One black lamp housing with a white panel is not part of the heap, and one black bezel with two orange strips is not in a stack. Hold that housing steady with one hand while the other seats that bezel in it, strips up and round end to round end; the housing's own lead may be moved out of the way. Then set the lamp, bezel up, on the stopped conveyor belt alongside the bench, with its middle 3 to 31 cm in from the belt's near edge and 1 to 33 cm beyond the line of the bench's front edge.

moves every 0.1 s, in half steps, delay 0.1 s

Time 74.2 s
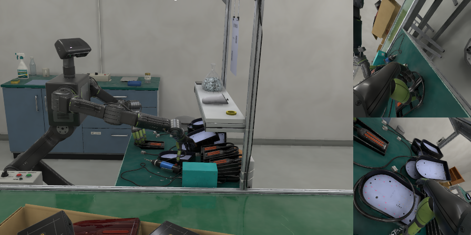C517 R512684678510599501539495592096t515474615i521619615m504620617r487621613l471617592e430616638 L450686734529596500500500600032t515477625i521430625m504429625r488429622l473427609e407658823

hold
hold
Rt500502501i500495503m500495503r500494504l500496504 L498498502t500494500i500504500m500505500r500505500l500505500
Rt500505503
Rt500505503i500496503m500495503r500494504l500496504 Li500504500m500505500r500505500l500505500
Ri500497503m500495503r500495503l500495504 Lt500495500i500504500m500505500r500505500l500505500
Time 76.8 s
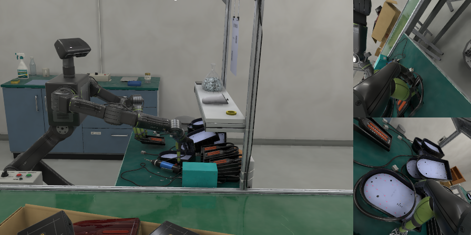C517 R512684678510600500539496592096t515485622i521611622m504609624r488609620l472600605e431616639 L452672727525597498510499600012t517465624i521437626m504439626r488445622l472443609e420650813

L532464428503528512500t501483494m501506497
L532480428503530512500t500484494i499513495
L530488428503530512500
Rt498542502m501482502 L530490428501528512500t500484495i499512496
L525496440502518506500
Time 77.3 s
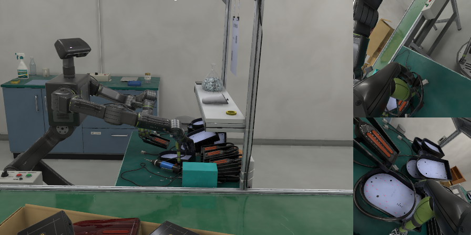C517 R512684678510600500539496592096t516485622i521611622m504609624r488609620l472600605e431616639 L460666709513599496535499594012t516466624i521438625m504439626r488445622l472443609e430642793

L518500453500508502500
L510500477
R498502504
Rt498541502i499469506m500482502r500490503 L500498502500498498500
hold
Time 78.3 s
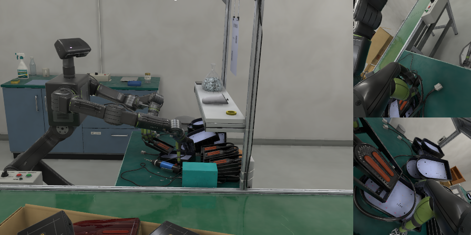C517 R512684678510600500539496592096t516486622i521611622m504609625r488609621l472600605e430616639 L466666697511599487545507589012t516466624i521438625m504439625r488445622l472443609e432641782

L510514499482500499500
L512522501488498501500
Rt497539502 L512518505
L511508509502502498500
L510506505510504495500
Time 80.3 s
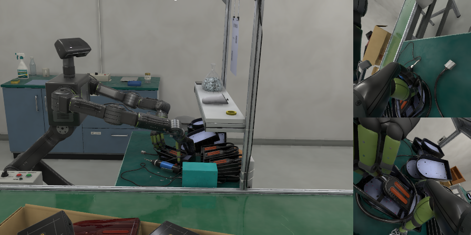C517 R512684678510600500539496592096t515485622i521610622m504609625r488609621l472600605e430616639 L483677690529595485549499587012t515466624i521438625m504440625r488445622l472443609e434631771

L529508490495500488500e500488480
R496504504502500500500 L521510494495500488500e496498494
L510512499495500488500e500508506
L504518500493500485500e500514520
L500522500493500485500e500516524
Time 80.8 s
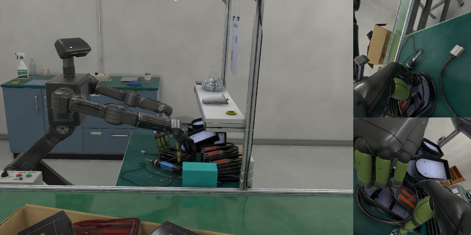C517 R512684678509600501540496592096t515484621i520610622m503608625r487608621l472597606e431616639 L489680688538590481549498587012t517466625i521438625m504440625r488445622l472443609e434631771

L496518502495500488500m500504499e500514522
L494508504496500494500e499508516
hold
L496498502
hold
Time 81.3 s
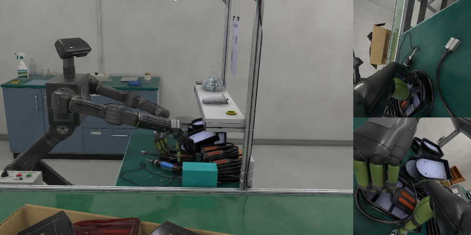C517 R512684678509600501539496592096t515484621i520610623m503608625r487608621l472597606e431616639 L490683688544587478549497587012t516466625i521438625m504439625r488445622l472443609e434633775

hold
hold
R496502502 L496498502
hold
hold
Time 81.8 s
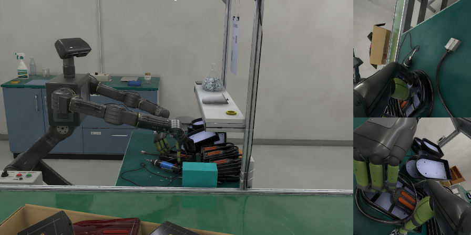C517 R512684678509600501539496592096t515483621i521610623m504608625r487608621l472597606e431616639 L489683688544587478549497587012t516466625i521438625m504439625r488445622l472443609e434633775

hold
L496500502t501474489i500516494m500508497
L498502502t501475490i500515495m500507497
L498502502t500491497i500505498m500502499
Lt500502500i499499500m500499500r500499500l500499500e502494498
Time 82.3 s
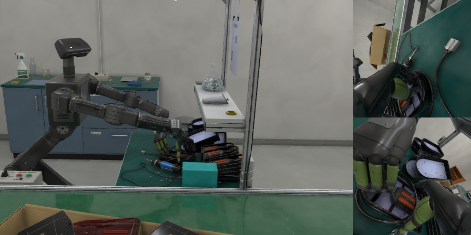C517 R512684678509600501539496592096t515483621i521610623m504608625r487608621l472597606e430616639 L489683688544587478549497587012t516466624i521438625m504440625r488445622l472443609e434633775

Lt500504500i499497500m500496500r500496500l500496500
Lt500505500i500495500m500494500r500494500l500494500
Lt500509500i500490500m500491500r500487500l500487500
Lt500507500i501490500m500494500r500490500
Lt500504500i501490500m500497500r500493500
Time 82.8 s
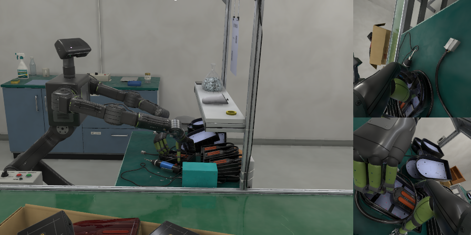C517 R512684678509600501539496592096t515483621i521610623m504607625r487608621l472597606e430616639 L489684688544587478549497587023t516472625i520435625m504433625r488438622l472435609e434632775

Li501491500
L494498500r500499500
L492496499t500499500
L484480503i501493501
L475462510
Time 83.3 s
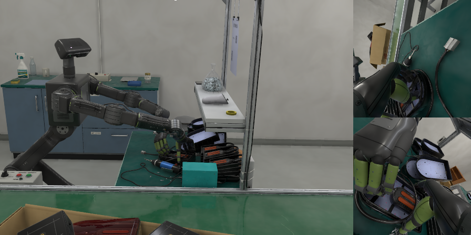C517 R512684678509600501539496592096t515483621i521609623m504607625r488608621l472597606e430616638 L489683688544587478548497587032t515476625i520428624m504430625r487430622l472428609e435632776

L472452526498500496500i501497501
L469452542496500494500i501502501
L463454563493500489500i500507500
R498500502 L458458581491502485500i499507500
R496488502 L455460591491502483500e475490618
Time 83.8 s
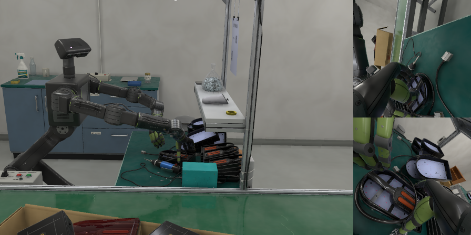C517 R512684678509600501539496592096t515483621i521609623m504607625r488608621l472597606e430616639 L481671699550583475548497587032t516476625i522428626m504430625r487430622l472428609e434628800

R494472502 L455460591489500483500e465486616
R492456501 L455460589489500483500
R492450501 L457464583491502483500
R494464502 L472476552495502490500
R498482502
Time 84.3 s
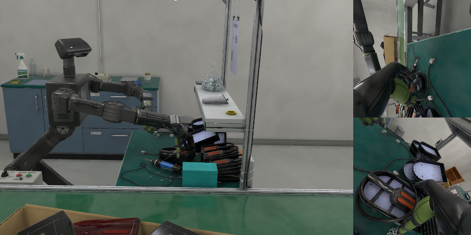C517 R511676678510599501539495592096t515483621i521609623m503607625r487608621l472597606e429611635 L470660722562571468549497587030t516476625i521430626m504430625r487430622l472428609e423626826

hold
hold
hold
R496496504
hold
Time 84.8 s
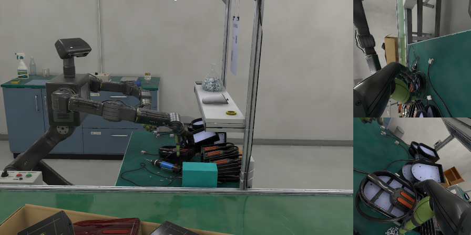C517 R511675678510600501539495592096t515483621i521609623m503607625r487608621l472597606e429611635 L470660722562571468549497587030t516476625i521430626m504430625r487430622l472428609e423626826

hold
R492470501e496478496 Le500500500
R484442503e491462485
R478416502e482452477
R472408502502500500500e480448476
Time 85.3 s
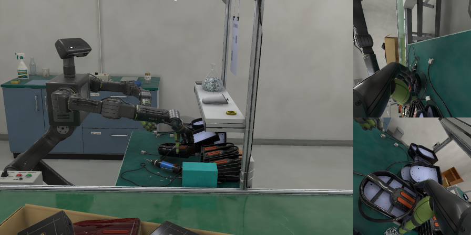C517 R510669678510599501539495592096t516483621i521609623m503607625r487608621l472597606e428606633 L470660722562571467549497587030t516476625i521430626m504430625r487430622l472428609e423626826

R469402490502504500500e474444472
R464412473500510502500
R460440443500516500500
R458472418502522500500
R459492407502526502500e438494441
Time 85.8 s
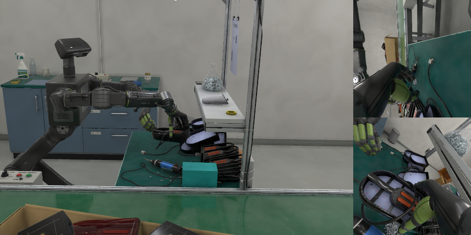C517 R501648672511599500545495589096t516483621i521609623m503607625r487608621l472597606e418593622 L470660723562571467549497587030t516476625i521430626m504430625r487430622l472428609e423626826

R461498405502526502500e440494449
R461500405500526500500
R461500407500526500500
R459500409500526500500
R459500407500526502500
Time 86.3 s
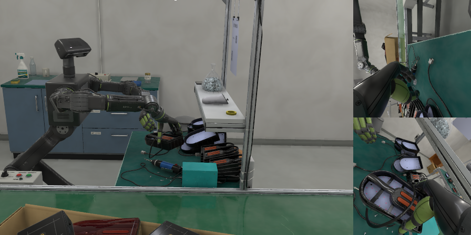C517 R490648642510599498568494573096t516483621i521609623m503607625r487608621l472597606e396595605 L470660722562571467549497587030t516476625i521430626m504430625r487430622l472428609e423626826

R461500407500524502500e444512472
R461500407502524500500e444520474
R461500407500526500500e444528476
R461500407500526500500
R461498405500526500500
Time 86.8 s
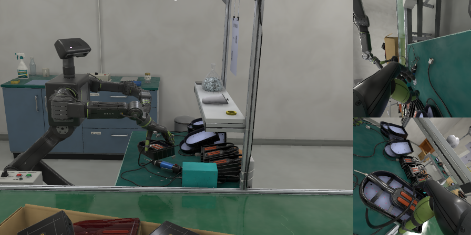C517 R481649619509599496582495557096t516483621i521609623m503607625r487608621l472597606e383600598 L470660722562571467549497587030t516476625i521430626m504430625r487430622l472428609e423626826

R461500405500526502500
R461500407500528500500
R461500407500526500500
R461500405500526500500
R461500405500526500500
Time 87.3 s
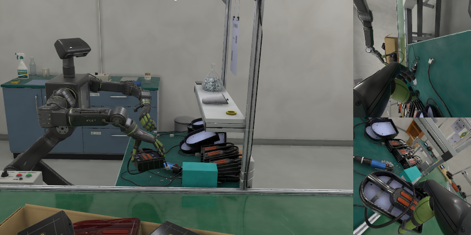C517 R471650592508600494594494534096t516483621i521609623m503607625r487608621l472597606e371606595 L470660722562571467549497587030t516476625i521430626m504430625r487430622l472428609e423626826

R461504407500526502500
R461506407498526502500
R463518413498522500500
R464534419500518500500
R467550429500514500500
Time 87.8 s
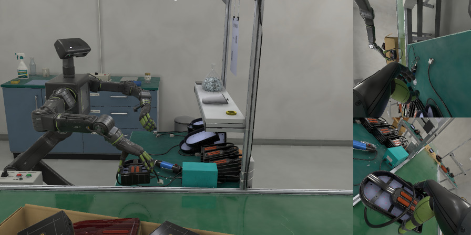C517 R461653565506600492599495511096t516483621i521609623m503607625r487608621l472597606e365609594 L470660722562571468549497587030t516476625i521430626m504430625r487430622l472428609e423626826

R473558440498510500500
R472566446498506500500
R476568452498506500500
R483564467
R491554485
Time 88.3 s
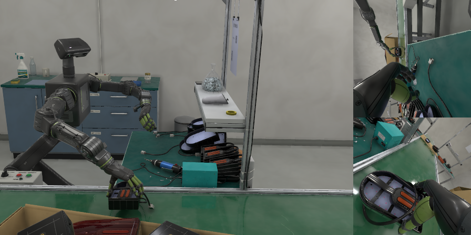C517 R453673547505600491600495501096t516483621i521609623m503607625r487608621l472597606e370610595 L470660722562571468549497587030t516476625i521430626m504430625r487430622l472428609e423626826

R494540498
R496526502
R498518504
R498516504
R498510504
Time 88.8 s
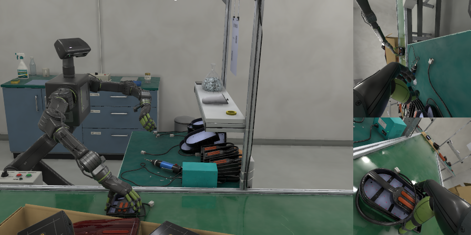C517 R453682546506599492600494501096t515483621i520609623m503607625r487607621l472597606e374612595 L470660722562571467549497587030t516476625i521430626m504430625r487430622l472428609e423626826

hold
hold
hold
hold
R496506504t501549505i500471506m501483501r501494501
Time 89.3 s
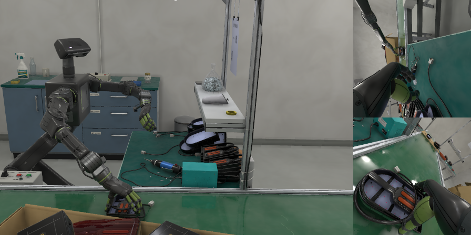C517 R453683546504600492600496501096t515483621i520609623m503607625r487608621l472597606e375612596 L470660723562571468549497587030t516476625i521430626m504430625r487430622l472428609e423626826

Rt501535506i500484504m501492499r501500499l500507496
Rt500509502i500501498m501506494r501507496l500514491
Rt500492495i501511492m501512492r500511493l500517488
Rt501486491i501512491r500510494
Rt501484489i501511492m500511494r500509494
Rt501493495i500504497m500505497
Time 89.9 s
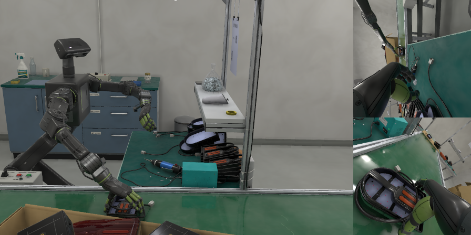C517 R452684546505600492600495501096t516473616i521620615m504619617r487619614l473612597e374612595 L470660722562571468549497587030t516476625i521430626m504430625r487430622l472428609e423626826

Rt501500499l499504497
Rt501502500i500499501
Rt498502500i500499501l499504496
R498490502t498501500l499504496
R496468502
